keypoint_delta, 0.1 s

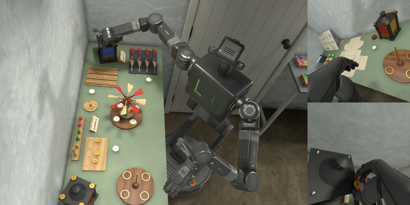R -135 1343 1436, 4 99 11, 36 -11 92, 24, tips 13 27 124, 24 67 125, 5 66 125, -9 40 59, -22 40 53. L 222 1235 433, 0 100 0, 74 0 67, 96, tips 15 12 123, 21 -106 124, 4 -106 125, -13 -107 122, -28 -104 102. Base. Camera 1521, 8 81 57, 99 -10 0

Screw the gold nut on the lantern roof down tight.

R507500499508501494467500509t500499500i500500500m500501500r500501500l500500500 L500499501500501499500501499 B500500500
